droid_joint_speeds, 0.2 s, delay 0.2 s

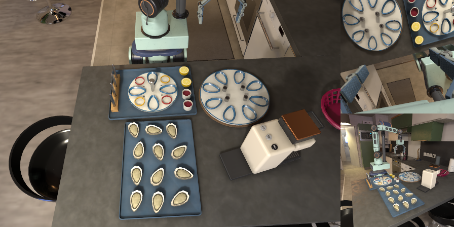R joints -56 -8 -3 111 0 77 53, 233 265 354, 0 0 -100, 0 -100 0, 138. Torso joints 446. Base. Camera 1058 41 973, -54 1 -84, 4 100 -1

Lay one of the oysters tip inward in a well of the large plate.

[0.00, 0.02, 0.00, -0.01, 0.00, -0.01, 0.00, 0.00, 0.000, -0.007, -0.004, -0.01]
